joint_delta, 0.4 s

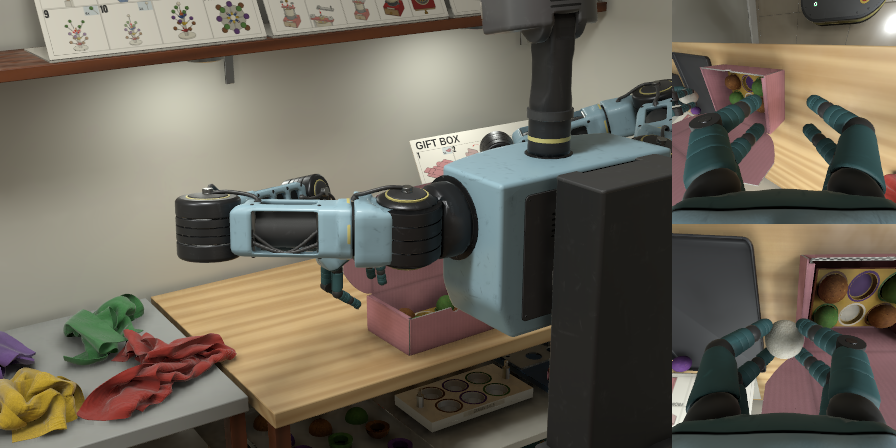R joints 109 56 -119 114 -93 69 147, 464 -226 127, 14 -1 -99, -2 100 -1, 23, tips 19 -19 131, 19 20 131, -19 19 131, -19 -19 130. L joints 93 60 -101 120 -76 57 144, 408 102 154, 0 -50 -87, 0 87 -50, 46, tips 18 31 131, 19 -31 131, -19 -31 131, -19 30 131. Torso joints 739. Base. Camera -972 952 827, 82 -47 -32, -51 -86 -3

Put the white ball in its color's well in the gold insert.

R441274561362576520575485t500508497i500488496m500489496r500509497 L500501500501500499500501t500500500i500500500m500499500r500500500 B500500500
